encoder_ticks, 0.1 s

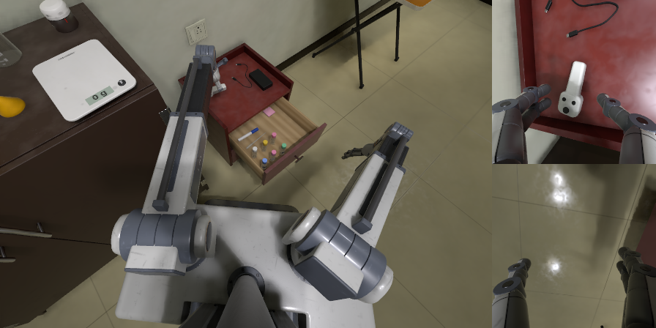R joints 37 73 100 0 -73 -94, 445 -468 160, 0 1 -100, 55 84 1, 126, tips 0 -75 146, 12 74 147, -12 74 147. L joints 4 83 210 -2 -58 35, 777 222 260, 42 6 -91, -71 -60 -37, 68, tips 0 43 146, 12 -42 147, -12 -42 147. Torso joints 270. Camera 21 5 999, 41 4 -91, 9 -100 0
2471,2874,100,2051,1219,977,126,0,-75,146,12,74,147,-12,74,147,2088,2991,210,2024,1389,2444,68,0,43,146,12,-42,147,-12,-42,147,270

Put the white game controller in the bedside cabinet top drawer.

2471,2879,99,2051,1215,978,126,0,-75,146,12,74,147,-12,74,147,2088,3014,208,2024,1365,2443,68,0,43,146,12,-42,147,-12,-42,147,247
